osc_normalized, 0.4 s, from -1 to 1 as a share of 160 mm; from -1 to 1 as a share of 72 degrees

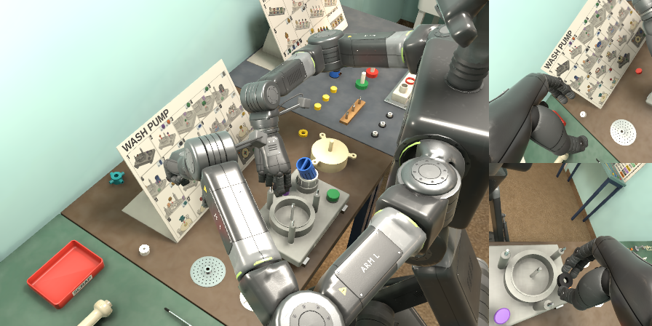R 310 52 984, -3 0 -100, -59 81 2, 19, tips 15 28 125, 24 62 126, 6 62 125, -10 42 56, -22 42 51. L 423 252 1142, 0 0 -100, -77 64 -1, 62, tips 15 -8 124, 24 -85 125, 6 -86 125, -10 -40 66, -21 -39 59. Base. Camera 100 855 1927, 24 -65 -72, -94 -35 1

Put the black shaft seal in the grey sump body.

[-0.203, -0.035, -0.181, 0.001, 0.009, 0.019, 0.92, 0.000, 0.000, 0.000, 0.000, -0.004, -0.008, 0.000, 0.000, 0.000, 0.003, 0.009, -0.004, 0.000, 0.000, 0.000, 0.000, 0.000, 0.000, 0.000, 0.000, 0.000, -0.31, 0.000, 0.000, 0.000, 0.000, 0.000, 0.000, 0.000, 0.000, 0.000, 0.000, 0.000, 0.000, 0.000, 0.000, 0.000, 0.000, 0.000, 0.000]
